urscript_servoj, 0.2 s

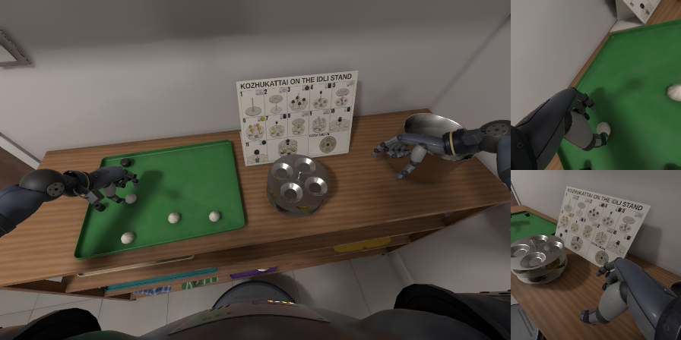R joints 4 65 1 86 106 -71 -22, 463 -419 152, -19 46 -87, 92 39 0, 52, tips 15 1 124, 15 92 126, 6 44 74, -9 40 66, -21 39 60. L joints 3 73 -24 105 70 -39 -1, 467 385 61, -1 -2 -100, -92 39 0, 31, tips 15 -15 124, 15 -78 125, 6 -43 74, -10 -40 66, -21 -39 59. Torso joints 801. Base. Head -3 55. Camera 122 -4 641, 57 -3 -82, -6 -100 0
servoj([0.0746, 1.1286, 0.0180, 1.5097, 1.8444, -1.2463, -0.3808]) # right
rq_move(117) # right
set_thumb([0.015, 0.001, 0.124]) # right
set_index([0.015, 0.092, 0.126]) # right
set_middle([0.006, 0.044, 0.074]) # right
set_ring([-0.009, 0.040, 0.066]) # right
set_little([-0.021, 0.039, 0.060]) # right
servoj([0.0594, 1.2781, -0.4167, 1.8397, 1.2189, -0.6786, -0.0245]) # left
rq_move(174) # left
set_thumb([0.015, -0.015, 0.124]) # left
set_index([0.015, -0.078, 0.125]) # left
set_middle([0.006, -0.043, 0.074]) # left
set_ring([-0.010, -0.040, 0.066]) # left
set_little([-0.021, -0.039, 0.059]) # left
set_torso([0.801])
set_base([0.000, 0.000, 0.0000])
set_head([-0.0602, 0.9600])

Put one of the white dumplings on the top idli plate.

set_middle([0.006, 0.044, 0.075]) # right
servoj([0.0487, 1.2950, -0.4171, 1.8095, 1.2568, -0.6530, -0.0878]) # left
set_base([0.000, 0.000, -0.0002])
